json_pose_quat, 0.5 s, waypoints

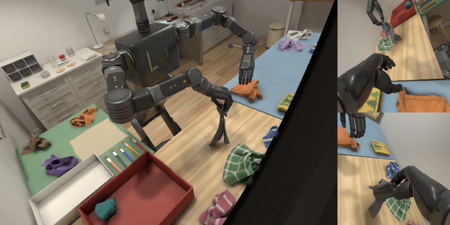R 434 27 1026, 8 8 -99, 68 72 12, 2, tips 17 42 122, 22 59 125, 4 58 125, -13 54 122, -28 56 109. L 347 349 968, 3 -7 -100, -40 91 -7, 60, tips 15 -9 124, 21 -84 125, 4 -84 125, -13 -85 122, -28 -87 109. Base. Camera 843 -561 1619, -63 44 -64, 68 72 -17
{"right": {"position": [0.434, 0.027, 1.026], "rotation": [0.021, 0.370, 0.927, 0.054], "gripper": 0.002, "thumb": [0.017, 0.042, 0.122], "index": [0.022, 0.059, 0.125], "middle": [0.004, 0.058, 0.125], "ring": [-0.013, 0.054, 0.122], "little": [-0.028, 0.056, 0.109]}, "left": {"position": [0.347, 0.349, 0.968], "rotation": [0.007, -0.206, 0.978, -0.036], "gripper": 0.060, "thumb": [0.015, -0.009, 0.124], "index": [0.021, -0.084, 0.125], "middle": [0.004, -0.084, 0.125], "ring": [-0.013, -0.085, 0.122], "little": [-0.028, -0.087, 0.109]}, "base": [0.000, 0.000, 0.000]}

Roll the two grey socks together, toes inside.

{"right": {"position": [0.459, 0.032, 1.061], "rotation": [0.021, 0.382, 0.923, 0.048], "gripper": 0.000, "thumb": [0.017, 0.053, 0.117], "index": [0.021, 0.049, 0.122], "middle": [0.005, 0.055, 0.123], "little": [-0.028, 0.057, 0.109]}, "left": {"position": [0.348, 0.349, 0.968]}}
